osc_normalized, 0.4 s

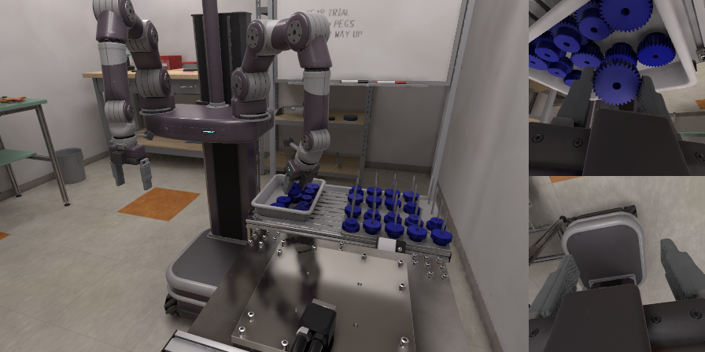R 333 -106 131, 0 0 -100, 0 -100 0, 94. L 130 355 87, -37 -36 -86, 71 -71 -1, 50. Base. Camera 1045 582 524, -87 -31 -39, -33 94 -2

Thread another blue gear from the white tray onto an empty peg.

[0.000, 0.000, 0.000, 0.000, 0.000, 0.000, -1.00, -0.123, 0.481, 0.239, 0.191, -0.090, 0.194, 0.14, 0.000, 0.000, 0.000]
